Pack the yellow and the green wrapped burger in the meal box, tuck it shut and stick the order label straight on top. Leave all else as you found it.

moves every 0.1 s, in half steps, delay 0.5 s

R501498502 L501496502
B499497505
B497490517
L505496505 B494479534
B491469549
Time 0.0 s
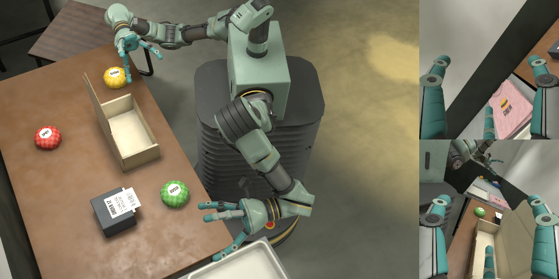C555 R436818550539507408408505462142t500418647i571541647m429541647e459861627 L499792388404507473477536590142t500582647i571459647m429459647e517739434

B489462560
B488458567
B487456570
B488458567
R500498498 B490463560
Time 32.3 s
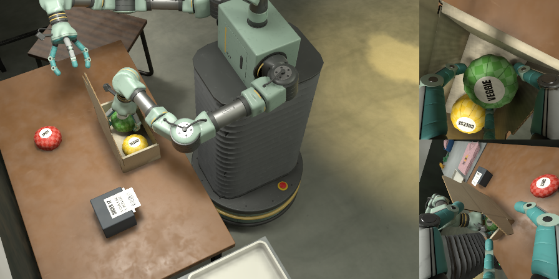C555 R382816545529559425466580550101t500442647i551529647m449529647e419811624 L419872530482598505514497599093t500557647i546474647m453474646e481821479

Rt500504500i496498500m503498500 L504498499t500493500i493506500m508505500
Ri496497500m504498500 Lt500498500i498502500m503502500
Rt500504500i496498500m504498500 Lt500501500i501500500m499500500
Rt500499500i499500500m501500500 Lt500502500i502499500m498499500
Rt500501500i495497500m505497500 Lt500503500i502498500m497498500
Ri499499500m501499500 Lm498499500
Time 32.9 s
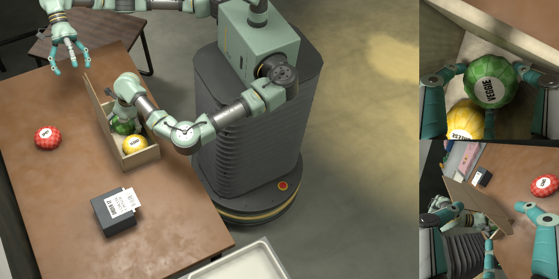C555 R382816545529559425466580550101t500442647i551529647m449529647e419811624 L419877530482598505514497599093t500557647i546474647m453474646e481825479

Ri497498500m503498500 Lt500501500i502499500m497498500
Rt500501500i501501500m499500500 Lt500499500
Lm497498500
hold
Ri501500500 L502494499
L502476499500498502500
L500452498
L500418498m501500500
L503392497
L511374488504498501500t500499500i500499500
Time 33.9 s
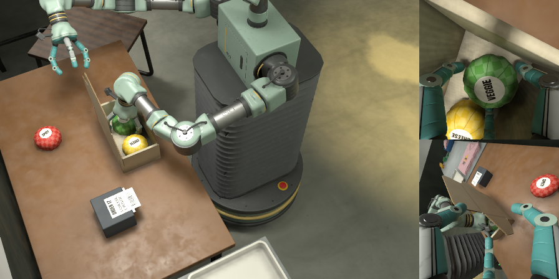C555 R382816545529559425466580550089t500447647i545527647m455526647e419811624 L419877530482598505514497599101t500560647i550472647m449472647e481825479

L524372475506496501500e514430475
L549392450514494501500e538462441
L571416426520490501500
L584436405526488502500
L588446395528486503500
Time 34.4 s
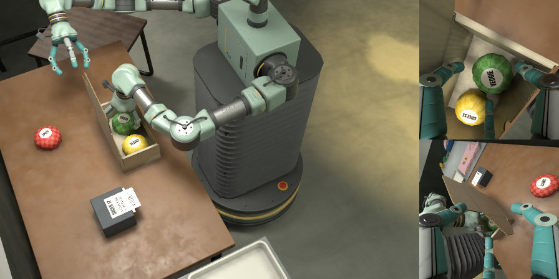C555 R382816545529559425466580550090t500447647i546526647m455526647e419811624 L419866529481598505514498599102t500559647i550472647m448471647e481818479

L585446393532484503500
L579442391534484504500
L569436389536482502500
L558432386538482503500e601516435
L545428385540480503500e590514449
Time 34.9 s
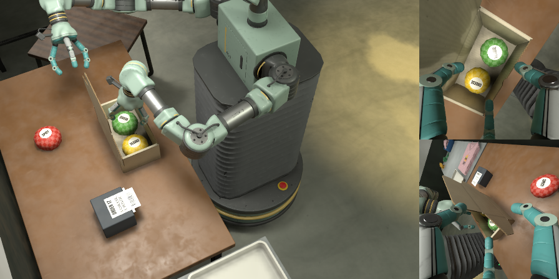C555 R382816545529559425466580550090t500447647i546526647m455526647e419811624 L430844517479597516507486599101t500559647i550471647m449471647e490809466

L533428386542478504500e575514462
L513432390544478504500
L493438398544478504500
L463448413542478504500
L434462429540480503500
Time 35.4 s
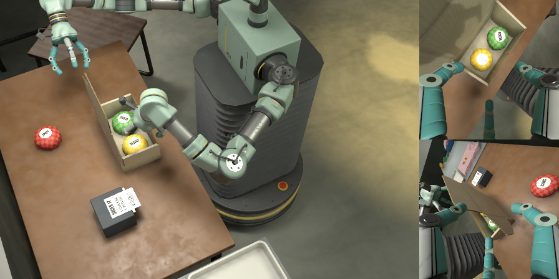C555 R382816545529559425466580550090t500447647i546526647m455526647e419811624 L444832494473589537496461592101t500559647i550471647m449471647e513812446

L411476448536482504500
L401486465532484503500
R503498503 L411492477524486504500
L431496486518490502500
L461498493
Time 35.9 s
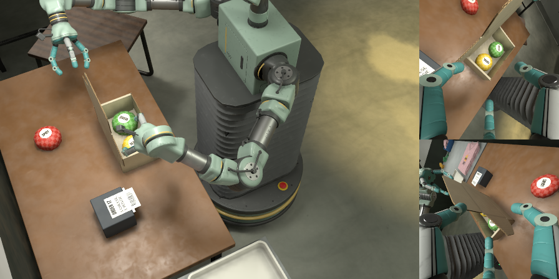C555 R382816545529559425466580550090t500447647i546526647m455526647e419811624 L443818473464573558484434574101t500559647i550471647m449471647e524814441

L484496496504496501500
L498496500
hold
hold
hold
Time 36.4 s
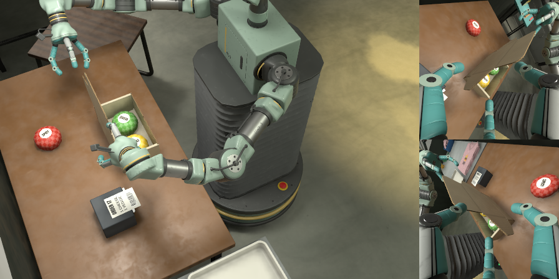C555 R382816545529559425466580550090t500447647i546526647m455526647e419811624 L426816466457560567480421558101t500559647i550471647m449471647e512812447

hold
hold
R503498503 L503498505
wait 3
R511502486500502498500 L493502519t500496500i497502500m504502500
R519506470 L483506537502498499500t500495500i496503500m505502500
R528510451500502498500 L473510555
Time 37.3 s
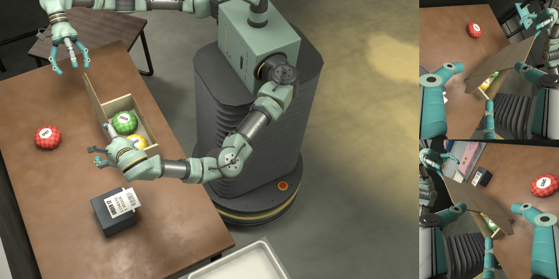C555 R382816545529559425466580550090t500447647i546526647m455526647e419811624 L424816466456559567479420556101t500559647i550471647m449471647e510811448

R532512442 L467512562t500498500
R533512438 L464512567500500500500i496502500m504502500
R533512438497498503500e501524453 L464512566497504503500i499500500m501501500
R527508445496492509500 L468508556494508509500i497502500m503502500
R521504454494488515500 L473504545491512514500t500499500i501499500m499500500
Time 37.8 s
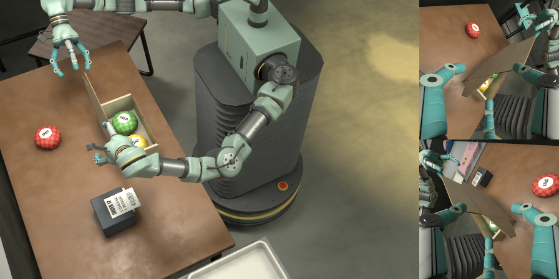C555 R384817542529559425467580550090t500447647i546526647m455526647e419812624 L422817469456559567478420556094t500555647i547473647m452473647e509812448

R515498464493482521500 L480500532487516520500
R514496477490480526500 L488496524484520523500
R515494489487478528500 L500492518483522527500e489506510
R519494498485480529500 L508492516485522527500
R525492506485480529500 L520492519487520530500
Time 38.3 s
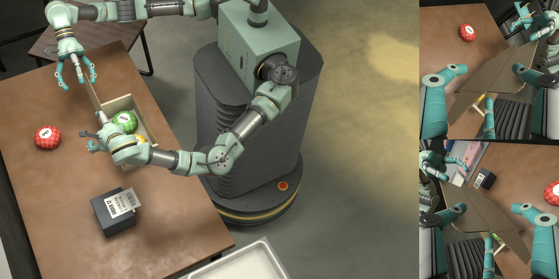C555 R389819531529559425466580549090t500447647i546526647m455526647e419817617 L415819481456559567480420557089t500554647i545474647m455474647e503815453

R532492512483482529500 L528494519487518530500
R538496515482482531500m500501500 L534496522486518532500m500499500
R540498515482482531500m501501500 L536498523484518531500
R536500515484482531500 L532500522484518531500m501499500
R530502511484482531500 L528504519482518531500
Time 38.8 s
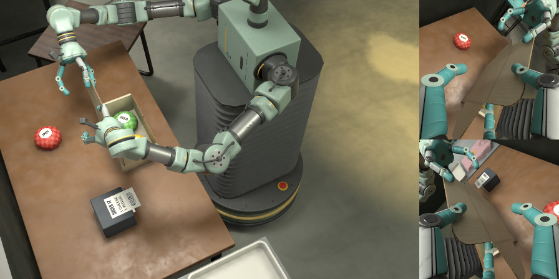C555 R392819526529559424444575536090t500447647i546526647m454526647e419817614 L412819486455559568504426567090t500553647i545473647m454474647e501816455

R525506508486482532500m502502500 L523506516481518530500
R521508507488480532500 L517508514481518528500
R519508505490480533500m503503500 L515510514479520528500m502498500
R518512502492480533500 L513514513478520526500m503497500
R516520502492480533500m503504500 L512520511478520526500
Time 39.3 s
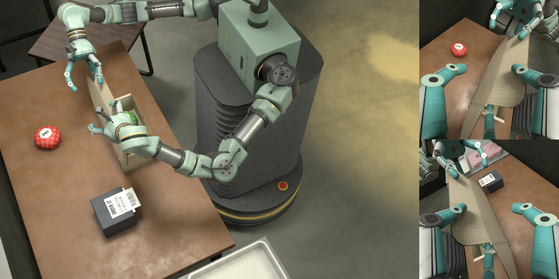C555 R399819528526556421425563520090t500447647i546526647m453526647e420824621 L419819490451555568528437572090t500553647i545473647m453474646e506823451

R512530503490482533500m503505500 L508528508478518526500
R508540502489486528500 L505540505482514525500m502496501
R503546503491490522500m502505500 L504546501485510519500
R495546503499496514500t500503499e507532504 L501546494489504510500
R488542506505500505500 L498540489494500499500t500498500
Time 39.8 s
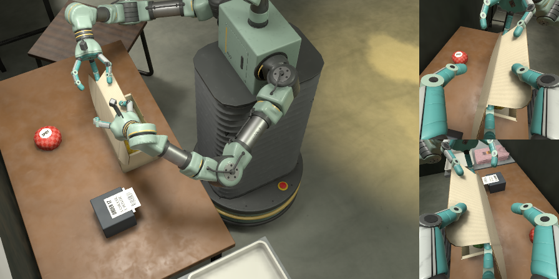C555 R403820530524556421411545504090t500447647i546526647m453524646e420827625 L422820493449555566548454575090t500553647i545473647m454475646e510826449

R486532505511504498500 L497530487496496491500m500499500
R488520507514506495500t500503500m499502500 L497518487497494487500t500497500
Rm499501501 L498508489498494489500m499501499
R497502505t500504501m498500501 Lm498502499
R499500504502502499500m499498500 Lt500496500
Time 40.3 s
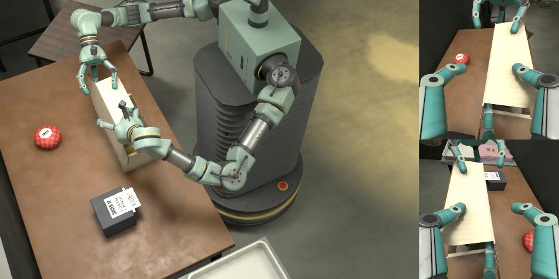C555 R404827530522555419405531495090t500445647i546526647m456527646e422833628 L423827494447555565559469574091t500555647i545473647m456472647e514831448

Rt500504500 L502498500m499501500
Rt500504500m500498500 Lt500496500
Rt500504500
R499498504504500501500 L503496497497500497500
R493494511510502500500t500504500 L507492489494498492500
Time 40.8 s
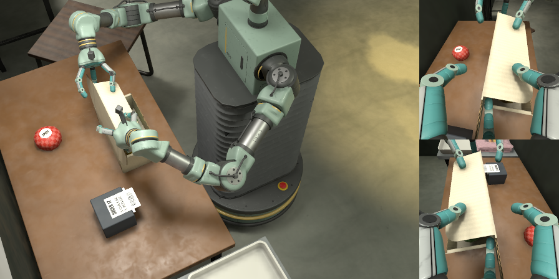C555 R402832531521560423406533500091t500446647i546526647m455529647e422833628 L422832491449560562555466577091t500554647i545473647m455473646e514831448

R487488520516506500500 L511486478489494485500t500497500
R483480527525508500500 L515478471486492480500
R482472531527510500500 L516472467485490478500
R482466531529510501500 L516466467485488478500
R481462528527510500500 L512462468485490478500t500499500
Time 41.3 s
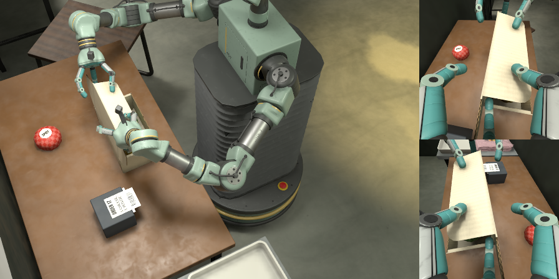C555 R402832531521561423406534501090t500447647i546526647m454527647e422832628 L422832491450561562554467577090t500553647i545473647m454473646e514830448

R480460524522508501500 L509458471486492482500
R480460516517502506500t500502500 L499458477484498490500t500501500
R481464504509492512500t500501500 L492462484484508500500t500502500
R483468492504484519500 L484468490484516508500
R487474487498478524500t500499500 L481474495482522514500
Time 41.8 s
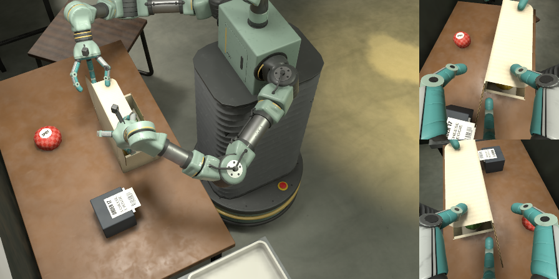C555 R398828537517573434407533513089t500448647i546526647m454527647e420822628 L425828484455573552544467583089t500551647i545473647m454473646e513820447

R491482486498474526500 L483484502480526516500t500501500
R499494487500472527500 L488496507478528513500
R506508491502472525500t500499500 L495508511479528511500e485498511
R514522495503474521500t500498500 L503522513479526510500e490510506
R517532498503482515500 L509532514486518507500
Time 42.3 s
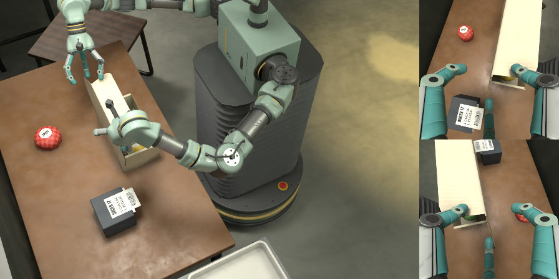C555 R393821538513580441404525513088t500450647i546526647m454526647e419809625 L424821480459580545546475585090t500552647i545473647m454473646e510808448

R514540503501492506500 L512538511495508503500
R511538507497504495500 L512536503506496499500
R506532510493516486500 L513530497517484498500
R503526513490522479500 L514524495521478497500t500499500
R503522513491526477500t500501500e503552515 L512520494524474493500
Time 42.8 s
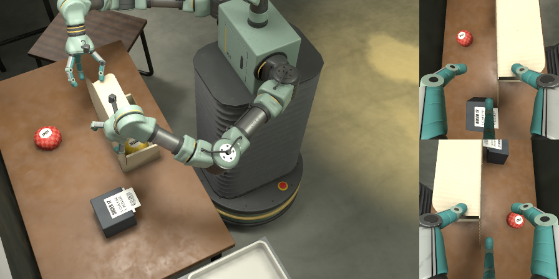C555 R393822536510582444401508494090t500447647i546526647m454527647e419806623 L422822481460582541563492577090t500553647i545473647m454473646e508805450

R506520512491528475500e503550513 L513518497525474491500
R506520512494528474500 L511518496525472489500
R506520510494528472500t500502500 L513518499527474488500
R508520508495526470500m499499499 L512518503527476488500t500498500
R511520505495524468500 L513518507530478486500
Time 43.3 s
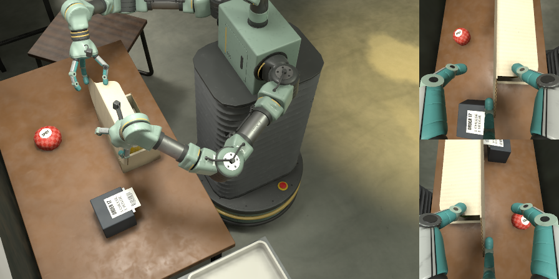C555 R395828538512579440401515499091t500446647i546526647m454527647e419813627 L424828481458579544558486580091t500554647i545473647m454473646e511812448

R514520503493522468500 L512518511530478486500
R517520498491520467500t500503501m496499500 L511518515532480487500t500498500m497502500
R520520494489520467500m495498500 L508520518534482487500m496503500
R526520488492516465500 L504518526532486487500t500498500
R531520481496514466500t500503500m495497501 L502518535530488485500m495503501
